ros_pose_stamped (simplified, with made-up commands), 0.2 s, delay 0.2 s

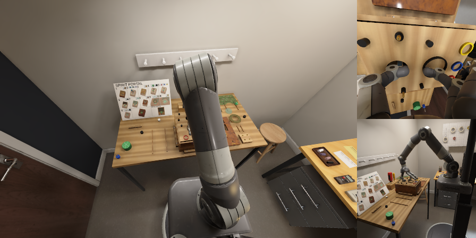R 544 17 136, -22 7 -97, -97 -6 22, 31, tips 0 -29 158, 30 126 155, 0 26 161, -30 126 156. Base. Head -5 50. Camera 16 150 823, 63 -6 -77, -9 -100 0
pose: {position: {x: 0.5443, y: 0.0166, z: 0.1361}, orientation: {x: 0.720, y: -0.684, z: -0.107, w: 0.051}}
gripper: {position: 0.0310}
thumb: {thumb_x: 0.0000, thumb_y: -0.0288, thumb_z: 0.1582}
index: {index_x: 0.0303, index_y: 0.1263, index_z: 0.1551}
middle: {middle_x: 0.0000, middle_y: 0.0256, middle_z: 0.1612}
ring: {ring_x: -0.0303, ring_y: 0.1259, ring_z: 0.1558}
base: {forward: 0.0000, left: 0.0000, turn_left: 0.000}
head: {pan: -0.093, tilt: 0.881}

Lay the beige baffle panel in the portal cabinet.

pose: {position: {x: 0.5444, y: 0.0170, z: 0.1279}, orientation: {x: 0.724, y: -0.682, z: -0.107, w: 0.015}}
gripper: {position: 0.0160}
thumb: {thumb_x: 0.0000, thumb_y: -0.0164, thumb_z: 0.1522}
index: {index_x: 0.0303, index_y: 0.1258, index_z: 0.1555}
middle: {middle_x: 0.0000, middle_y: 0.0040, middle_z: 0.1499}
ring: {ring_x: -0.0303, ring_y: 0.1256, ring_z: 0.1560}
head: {pan: -0.094, tilt: 0.881}
